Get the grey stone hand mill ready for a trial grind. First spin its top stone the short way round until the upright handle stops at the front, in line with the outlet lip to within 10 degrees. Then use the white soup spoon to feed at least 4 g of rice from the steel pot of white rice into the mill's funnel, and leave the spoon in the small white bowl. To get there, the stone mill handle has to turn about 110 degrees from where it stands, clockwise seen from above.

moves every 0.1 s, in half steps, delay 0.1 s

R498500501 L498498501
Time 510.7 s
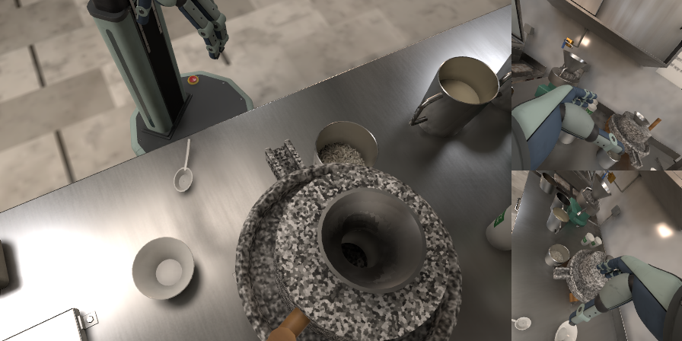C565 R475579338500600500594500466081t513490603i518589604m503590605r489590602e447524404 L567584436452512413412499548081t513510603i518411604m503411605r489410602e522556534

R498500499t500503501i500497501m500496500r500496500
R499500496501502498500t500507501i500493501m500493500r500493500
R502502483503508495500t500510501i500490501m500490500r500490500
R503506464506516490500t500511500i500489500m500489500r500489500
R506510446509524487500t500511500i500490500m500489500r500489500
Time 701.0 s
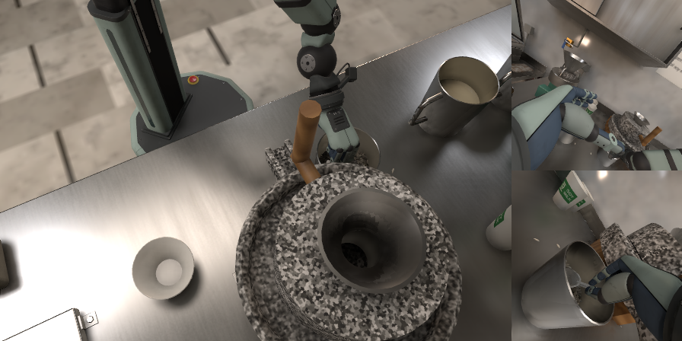C565 R537668338503596473543474414000t512532604i514546605m505537554r492532549e490571376 L568584436452512413412499548081t513510603i518411604m503411605r489410602e521556535

R491486496510504476500
R491484498512504474500
R492486500511506472500
R491488498509506473500
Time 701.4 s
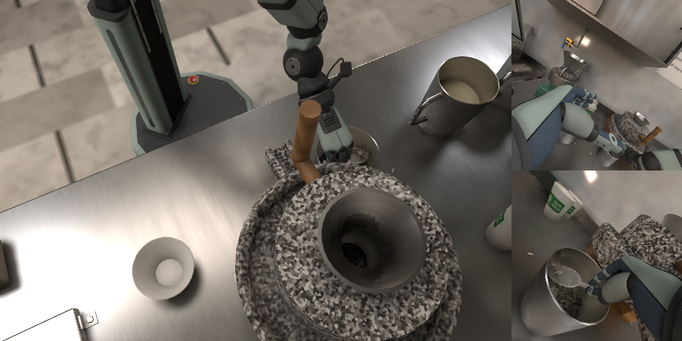C565 R536664338520596481536474410000t512532604i514546605m505537554r492532549e485567369 L568584436452512413412499548081t513510603i518411604m503411605r489410602e521556535

R494492500507504479500
R496494499505502488500
hold
R498498501499500498500
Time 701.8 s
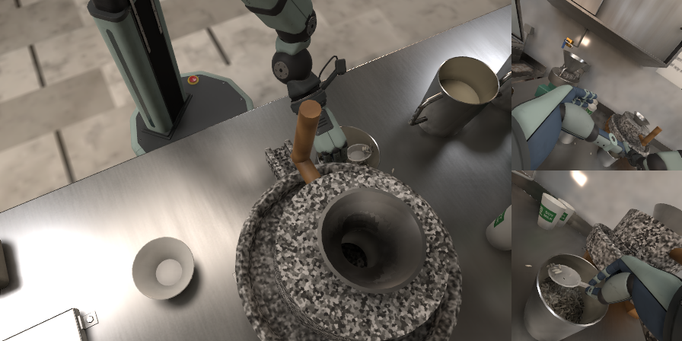C565 R536663338532593485530474408000t512532604i514546605m505537554r492532549e481566365 L568584436452512413412499548081t513510603i518411604m503411605r489410602e521556535

hold
hold
hold
hold
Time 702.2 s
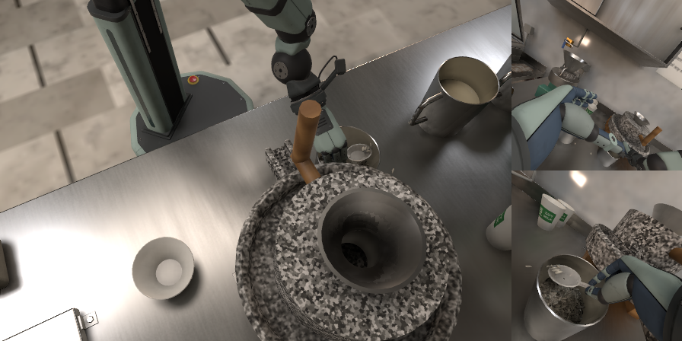C565 R536663338533593484530474408000t512532604i514546605m505537554r492532549e481566365 L568584436452512413412499548081t513510603i518411604m503411605r489410602e521556534

hold
hold
hold
R496498501499500504500
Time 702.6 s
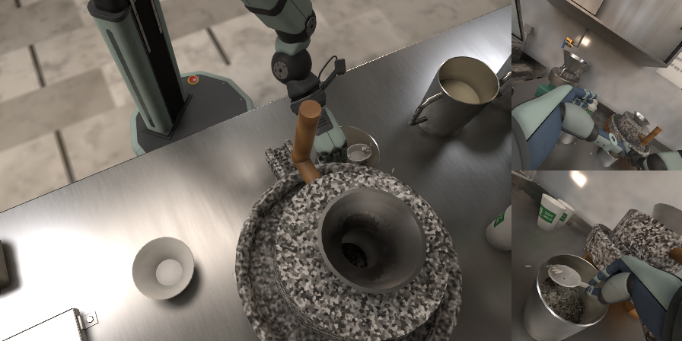C565 R536663338533593484530474408000t512532604i514546605m505537554r492532549e481566365 L568584436452512413412499548081t513510603i518411604m503411605r489410602e521556534

R496496499499500511500
R495492497497500519500
R495490497496500530500
R495490497497502536500
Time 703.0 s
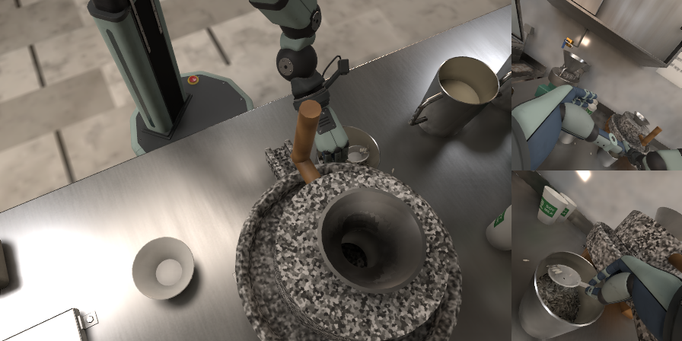C565 R535662337522596482533476409000t512532604i514546605m505537554r492532549e482565367 L567584436452512413412499548081t513510603i518411604m503411605r489410602e521556534

R493490498496502536500
R496490499493500535500
R499492498491498536500
R502494501487498535500
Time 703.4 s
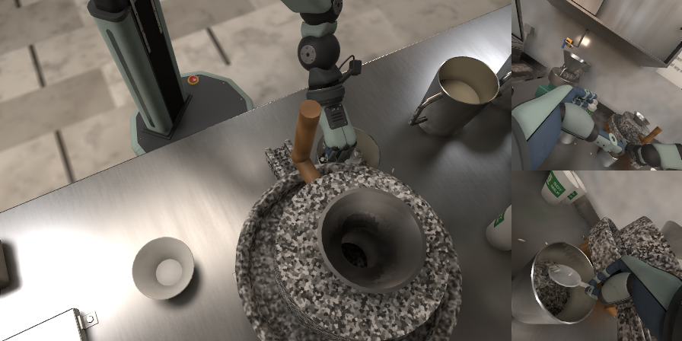C565 R534661337495597478538482410000t512532604i514546605m505537554r492532549e486564373 L568584436452512413412499548081t513510603i518411604m503411605r489410602e521556535

R505494503484498533500
R505494503484496533500
R505494503484496533500
R505498503484496533500
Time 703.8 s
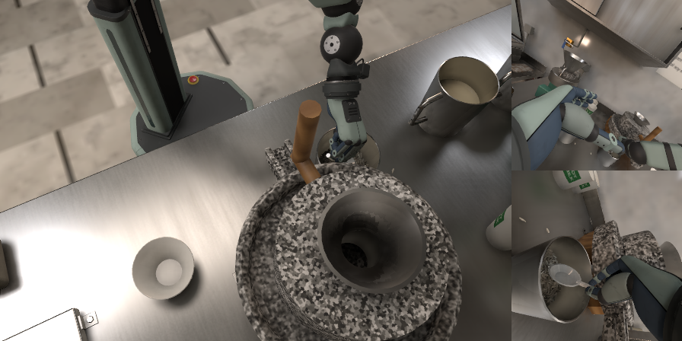C565 R534660337471590467545482413000t512532604i514546605m505537554r492532549e493569383 L568584436452512413412499548081t513510603i518411604m503411605r489410602e521556534

R507504504484496533500
R510510506482496532500
R510514508483498530500
R508516508487498522500
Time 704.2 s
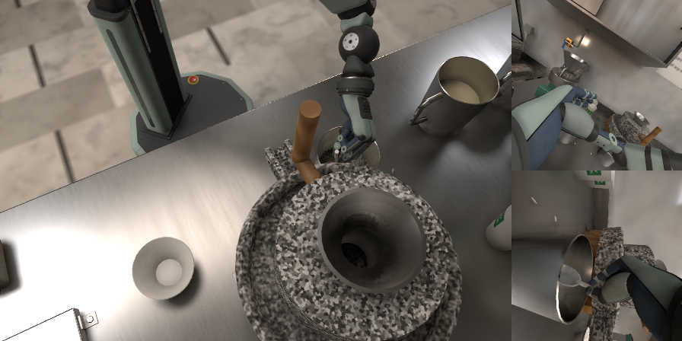C565 R536661337451575455552484416000t512532604i514546605m505537554r492532549e500581394 L568584436452512413412499548081t513510603i518411604m503411605r489410602e521556535

R504518505491498513500
R501516502497498503500
R498516499501498498500
R497516497504500493500
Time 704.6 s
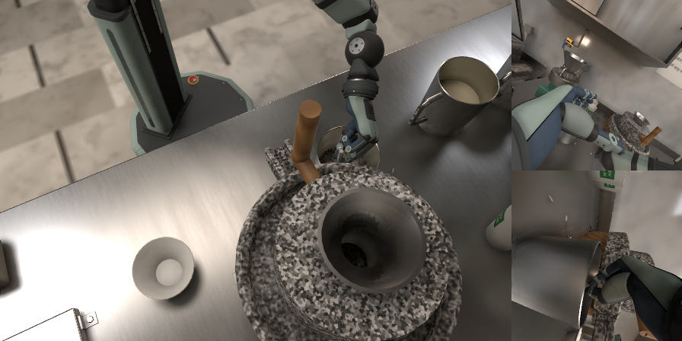C565 R538664339446568451555484418000t512532604i514546605m505537554r492532549e502592399 L568584436452512413412499548081t513510603i518411604m503411605r489410602e521556535

R499516498506500490500
R502514499508498485500
R500512500513498480500
R500510500515500473500
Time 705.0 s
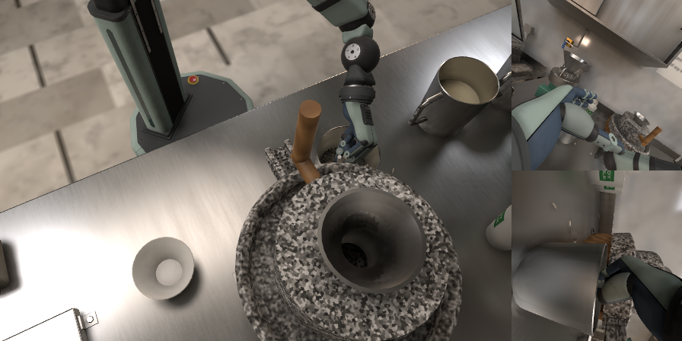C565 R538668338453576455554484417000t512532604i514546605m505537554r492532549e502591397 L568584436452512413412499548081t513510603i518411604m503411605r489410602e521556535

R500510500516500469500
R498508501518500468500
R496508501518502466500
R494504500516504467500
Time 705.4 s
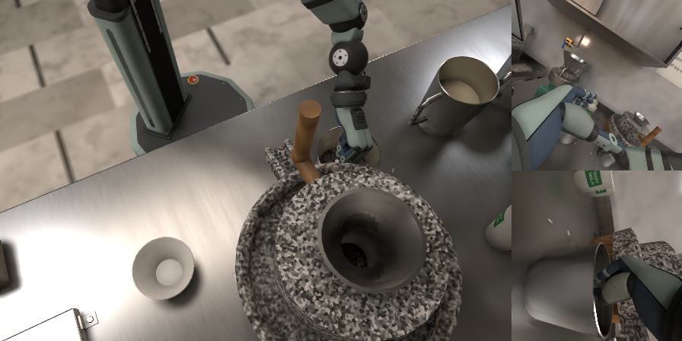C565 R539671339472590465549482415000t511532604i514546605m505537554r492532549e499582388 L567584436452512413412499548081t513510603i518411604m503411605r489410602e521556535

R491498498514508469500
R493494498512510476500
R496492499508510483500
R496492501505506488500
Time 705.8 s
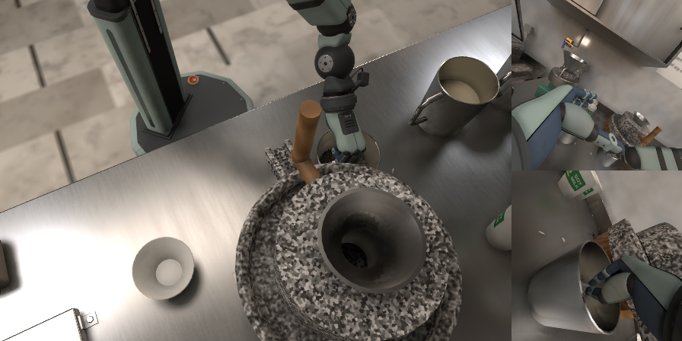C565 R539671339489596476540482410000t511532604i514546605m505537554r492532549e494576380 L567584436452512413412499548081t513510603i518411604m503411605r489410602e521556535

R496494501502504493500
hold
hold
hold
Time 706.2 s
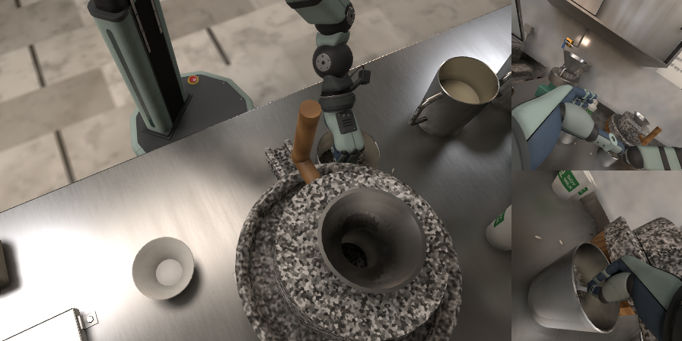C565 R539670339493597478537482409000t510536603i514542604m505537554r492532549e493574378 L568584436452512413412499548081t513510603i518411604m503411605r489410602e521556535

hold
hold
hold
hold
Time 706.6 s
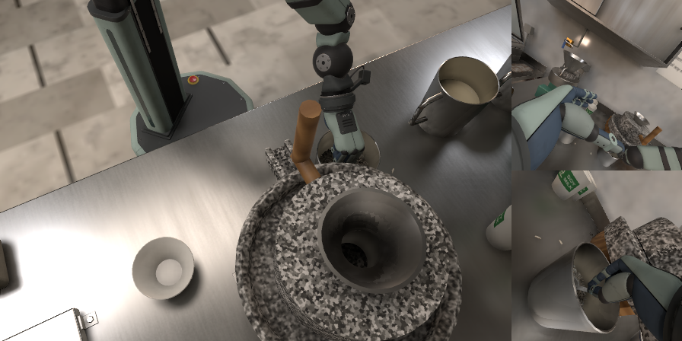C565 R539670339493597477537482409000t510536603i514542604m505537554r492532549e493574378 L568584436452512413412499548081t513510603i518411604m503411605r489410602e521556535

hold
hold
hold
hold
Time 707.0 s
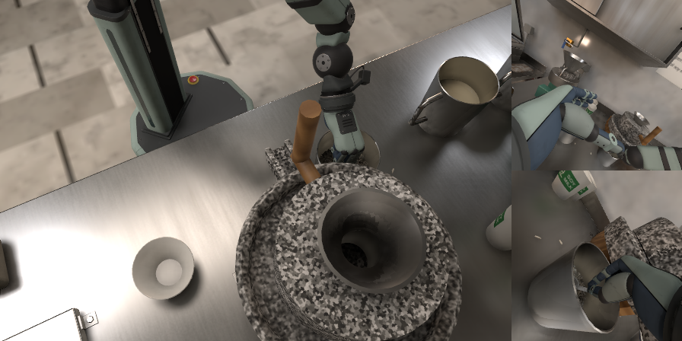C565 R539670339493597477537482409000t510536603i514542604m505537554r492532549e493574378 L568584436452512413412499548081t513510603i518411604m503411605r489410602e521556535

hold
hold
R498496499
R498490499
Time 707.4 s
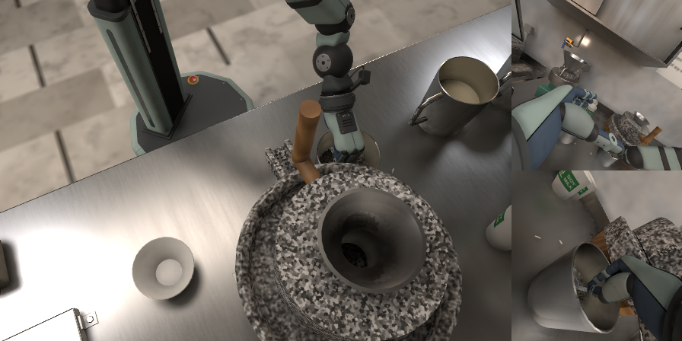C565 R539670339493597477537482409000t510536603i514542604m505537554r492532549e493574378 L568584436452512413412499548081t513510603i518411604m503411605r489410602e521556535

R498480501
R498470501
R497466505500498500500
R500464508499494502500
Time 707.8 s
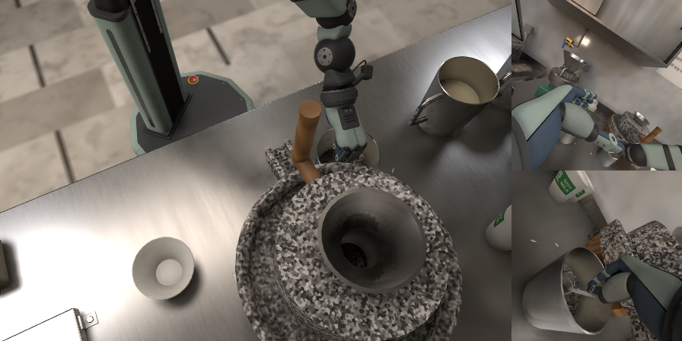C565 R539666339493597477537481409000t510536603i514542604m505537554r492532549e492571378 L568584436452512413412499548081t513510603i518411604m503411605r489410602e521556535

R505466517494488510500e499484513
R508468529492482515500
R511470534492480515500
R511472532492480515500
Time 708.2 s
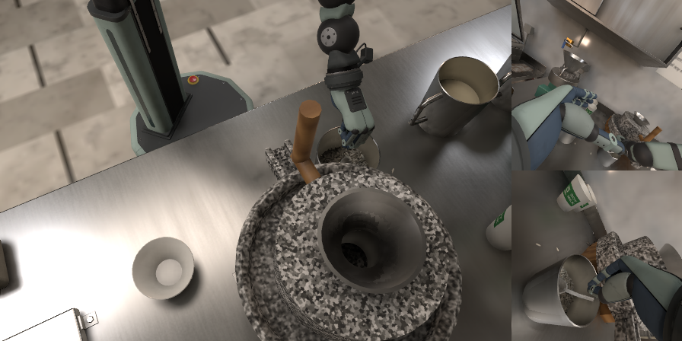C565 R540658344488595472548481415000t510536603i514542604m505537554r492532549e491566381 L568584436452512413412499548081t513510603i518411604m503411605r489410602e521556535

R504482522494486510500
R501490512497492505500
hold
hold
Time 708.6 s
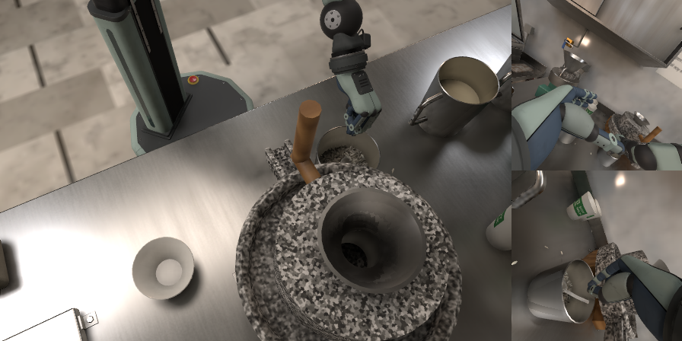C565 R542655348485593467557481420000t510536603i514542604m505537554r492532549e491563386 L568584436452512413412499548081t513510603i518411604m503411605r489410602e521556535

R498498499
hold
hold
hold
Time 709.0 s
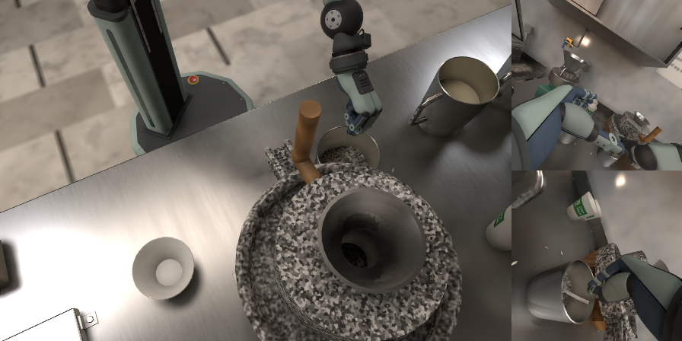C565 R542654348485593467557481420000t510536603i514542604m505537554r492532549e491563386 L568584436452512413412499548081t513510603i518411604m503411605r489410602e521556534

Ri503486493
Rt505513494i502491495m500500501
Rt503498500i500507502m499498513r500500501
Rt500474504i502530504m499511538r500500503
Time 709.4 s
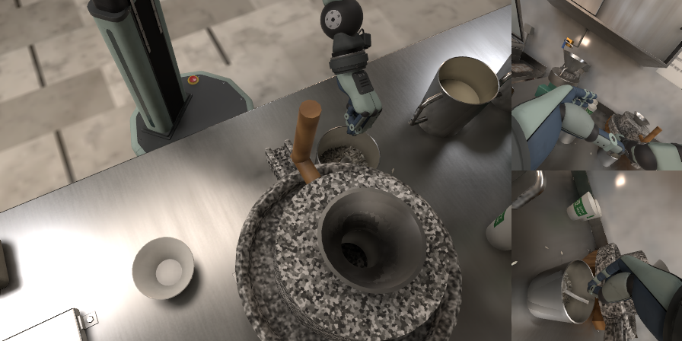C565 R542654348485593467557481420000t510536603i514542604m505537554r492532549e491563386 L568584436452512413412499548081t513510603i518411604m503411605r489410602e521556535

Rt499461503i502541502m498537549r500500504
Rt500457500i504533500m500548538r500501504
Ri505521497m501540517r500501504
Rt502484496i504511497m501520502r500502503
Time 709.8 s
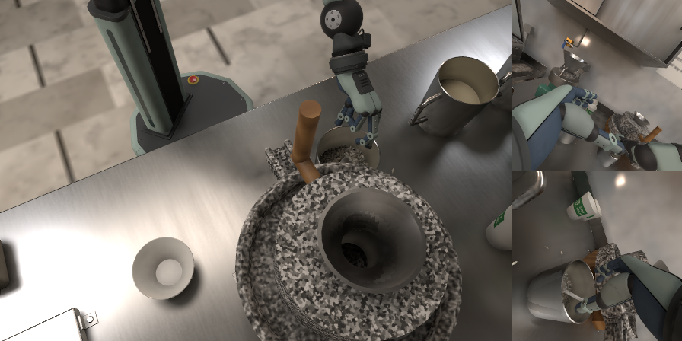C565 R542654348485593467557481420065t511499606i517580607m504572605r492532553e491563386 L568584436452512413412499548081t513510603i518411604m503411605r489410602e521556535

Ri502509497m501513499r500501502
Rt501497499i501505498
Rm500506500
Rt500501500
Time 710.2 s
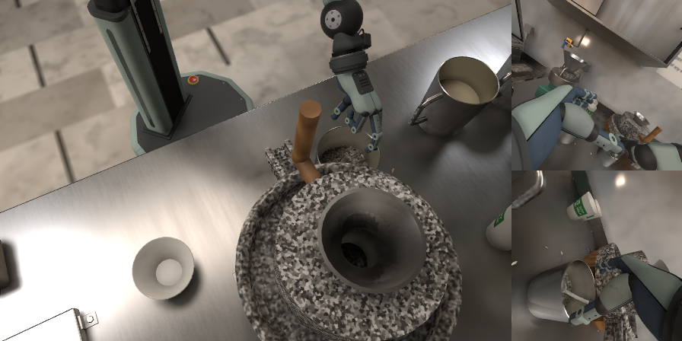C565 R542654348485593467557481420081t513489603i520589604m505589605r492534555e491563386 L568584436452512413412499548081t513510603i518411604m503411605r489410602e521556535

hold
Ri500499500
hold
Ri500499501
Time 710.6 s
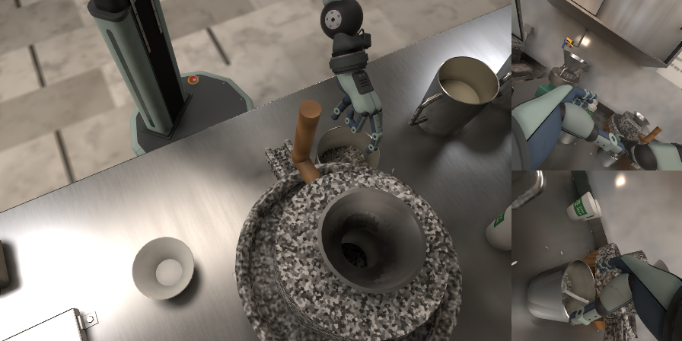C565 R542654348485593467557481420081t513490603i520589604m505590605r492534555e491563386 L568584436452512413412499548081t513510603i518411604m503411605r489410602e521556535

Ri500498501
Ri500499501
Ri500501500
hold
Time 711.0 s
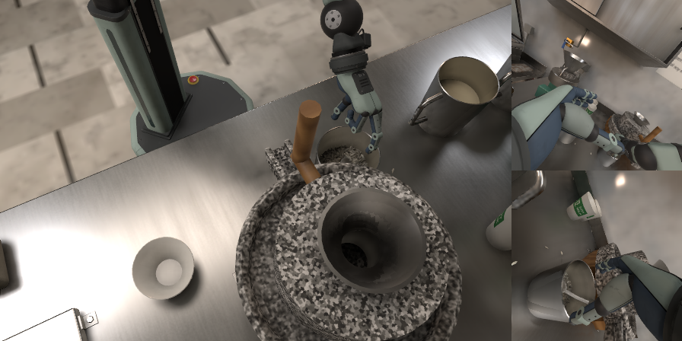C565 R542654348485593467557481420081t512490603i520588605m505590605r492534555e491563386 L568584436452512413412499548081t513510603i518411604m503411605r489410602e521556535

Ri500501500
hold
hold
hold
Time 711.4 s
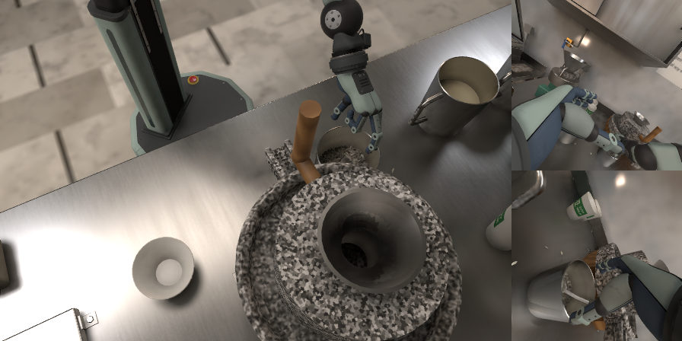C565 R542654348485593467557481420081t512490603i520589604m505590605r492534555e491563386 L568584436452512413412499548081t513510603i518411604m503411605r489410602e521556535

hold
hold
hold
hold
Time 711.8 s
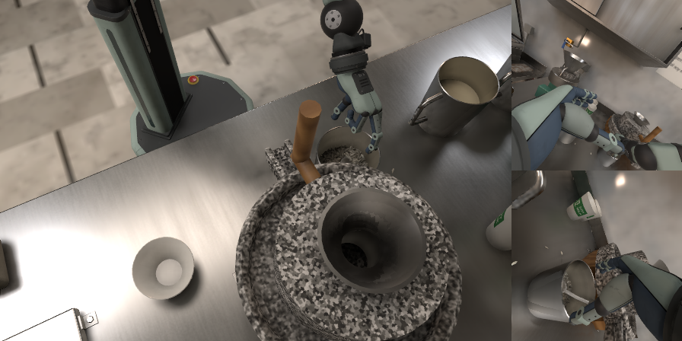C565 R542654348485593467557481420081t512490603i520589604m505590605r492534555e491563386 L568584436452512413412499548081t513510603i518411604m503411605r489410602e521556535

hold
hold
hold
hold
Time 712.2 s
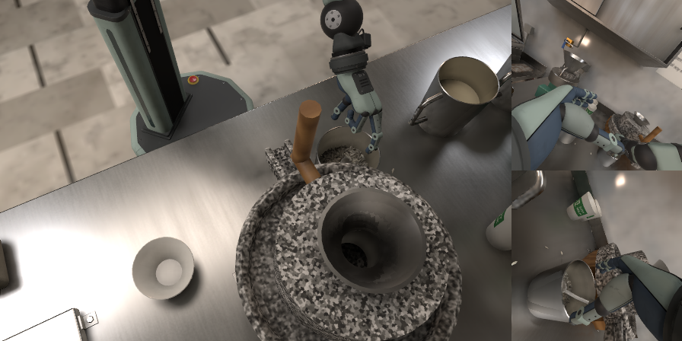C565 R542654348485593467557481420081t512490603i520589604m505590605r492534555e491563386 L568584436452512413412499548081t513510603i518411604m503411605r489410602e521556535

hold
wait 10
Rt500505502i500496501m500498500
Rt500511502i500493501m500495500
Rt500514501i500490501m500492500
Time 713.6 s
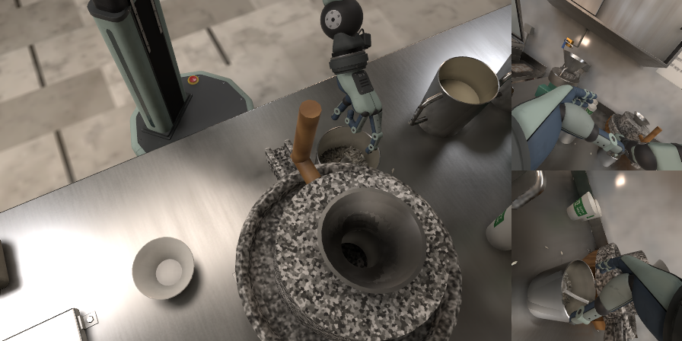C565 R542654348485593467557481420081t513491604i520587605m505589605r492534555e491563386 L568584436452512413412499548081t513510603i518411604m503411605r489410602e521556535

Rt500513500i500490500m500490500
Rt500510500i500490500m500489500
Rt500509500i500489500m500489500
Rt500510500i500489500m500488500
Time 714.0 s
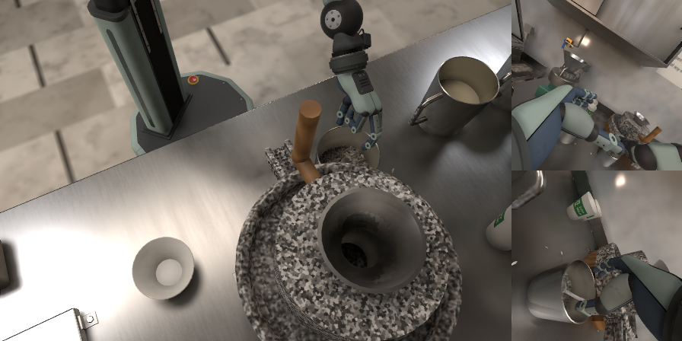C565 R542654348485593467557481420057t513506605i520574605m505577605r492534555e491563386 L568584436452512413412499548081t513510603i518411604m503411605r489410602e521556535

Rt500511500i500488500m500488500
Rt500511500i500489500m500488500
Rt500510500i500489500m500489500
Rt500509500i500494500m500489500
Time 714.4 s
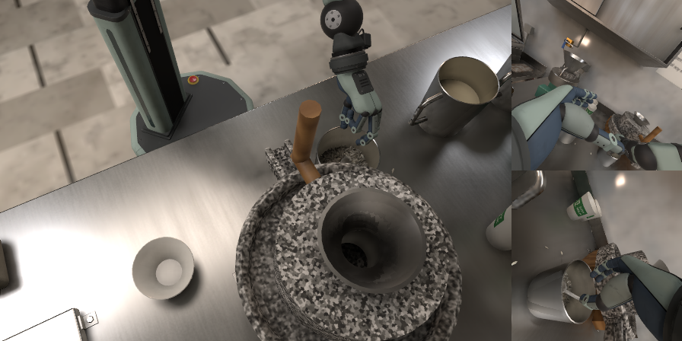C565 R542654348485593467557481420031t513519605i520561606m505563605r492534555e491563386 L568584436452512413412499548081t513510603i518411604m503411605r489410602e521556535

Rt500503500i500494500m500495500
Rt500504500i500496500m500495500
Rt500503499i499496499m500498499
Rt500501500i500498500m500499500
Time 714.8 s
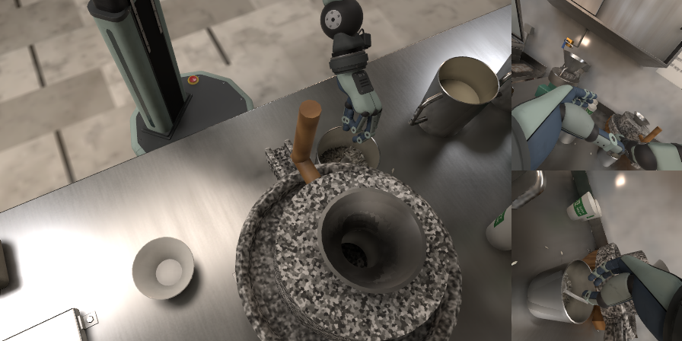C565 R542654348485593467557481420017t512525605i520553606m505555605r492534555e491563386 L568584436452512413412499548081t513510603i518411604m503411605r489410602e521556535

Rm500498500
Rt500499500
hold
Rt500501500
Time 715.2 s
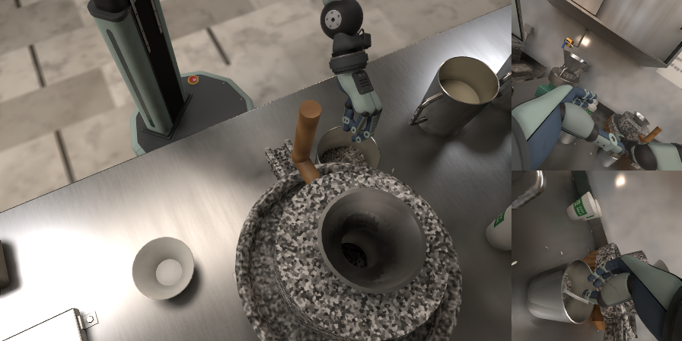C565 R542654348485593467557481420015t512525605i520552606m505553605r492534555e491563386 L568584436452512413412499548081t513510603i518411604m503411605r489410602e521556535

hold
hold
hold
R497502497501500502500
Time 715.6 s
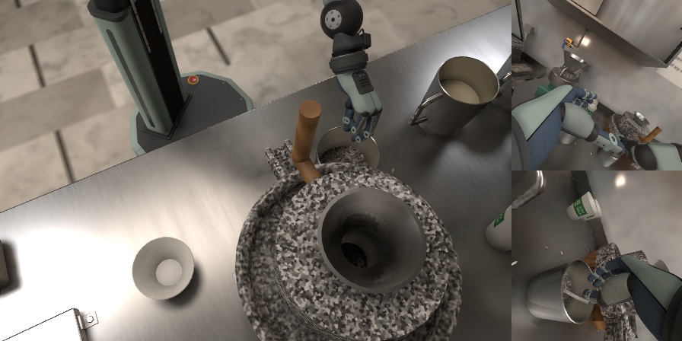C565 R542654348485593467557481420014t513526605i520552606m505553605r492534555e491563386 L568584436452512413412499548081t513510603i518411604m503411605r489410602e521556535

R496506495500502506500
R497512488499504511500
R498518484500504516500
R499520480501504518500
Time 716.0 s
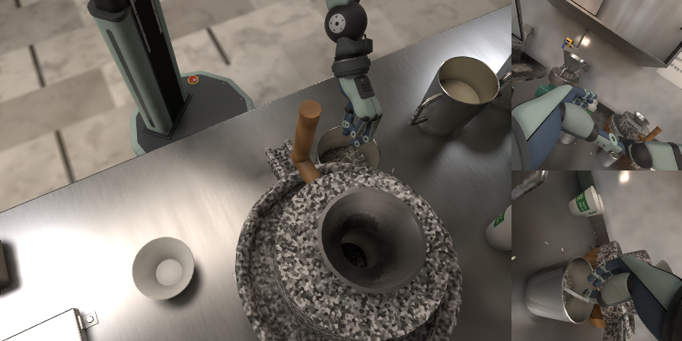C565 R541657346478592467557484419014t513526605i520552606m505553605r492534555e492565386 L568584436452512413412499548081t513510603i518411604m503411605r489410602e521556535

R498522478500504521500
R497522480500504521500
R495522481498504517500
R489524482499502511500
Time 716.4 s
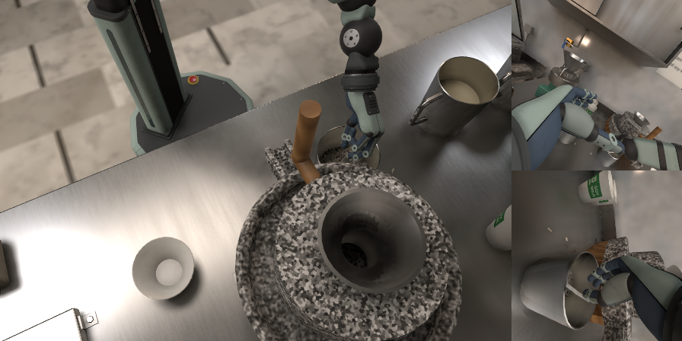C565 R541662341463587468556493417014t513526605i520552606m505553605r492534555e496573388 L568584436452512413412499548081t513510603i518411604m503411605r489410602e521556534

R486528485500502506500
R482530486
R482528488
R485524490
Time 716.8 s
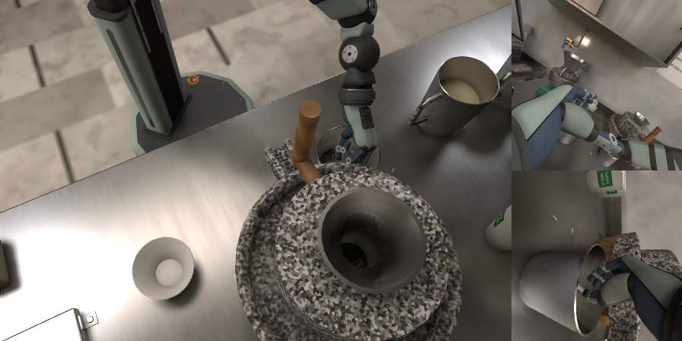C565 R538668338459586468555495417014t513526605i520552606m505553605r492534555e498579387 L568584436452512413412499548081t513510603i518411604m503411605r489410602e521555535

R490518492
R490514494
R491512496
R493506498
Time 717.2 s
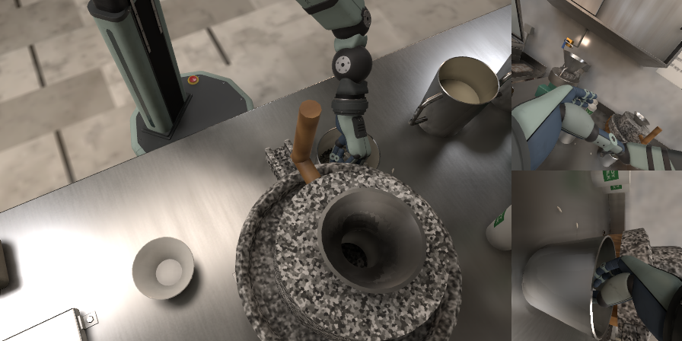C565 R536672337459586468555495417014t513526605i520552606m505553605r492534555e498582385 L568584436452512413412499548081t513510603i518411604m503411605r489410602e521555535

R495502497
hold
hold
hold
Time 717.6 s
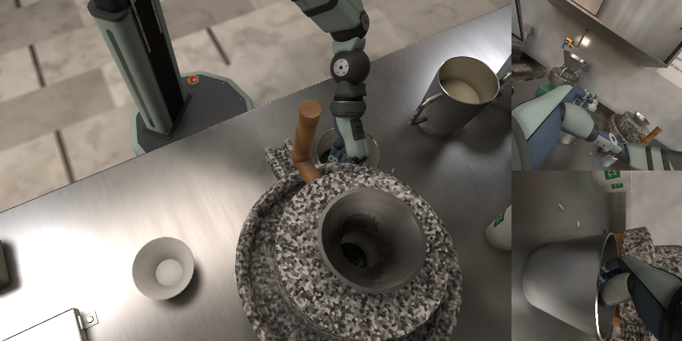C565 R536673336459586468555495417014t513526605i520552606m505553605r492534555e498582385 L568584436452512413412499548081t513510603i518411604m503411605r489410602e521556535

hold
hold
Ri500499500
Rt500504500i500495500m500496500
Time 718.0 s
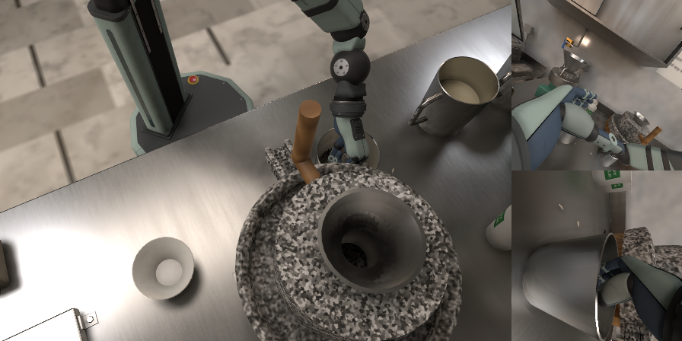C565 R536673336459586468555495417014t513526605i520552606m505553605r492534555e498582385 L568584436452512413412499548081t513510603i518411604m503411605r489410602e521556535

Rt500505500i500494500m500495500
Rt500505500i500494500
Rt500505500i500493500m500495500
Rt500501500i499499500m500495500
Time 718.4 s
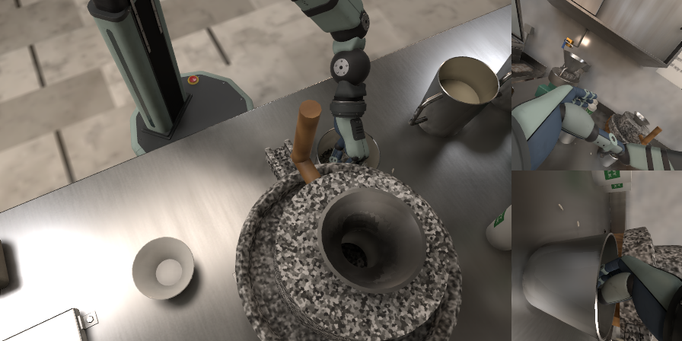C565 R536673336459586468555495417006t513530605i520548606m505549605r492534555e498582385 L568584436452512413412499548081t513510603i518411604m503411605r489410602e521556535

Rt501508497i498495498m500497498
Rt502520491i497490495m500493495r500500498
Rt504530485i496485493m499488492
Rt504530484i497484492m499487492r500500497
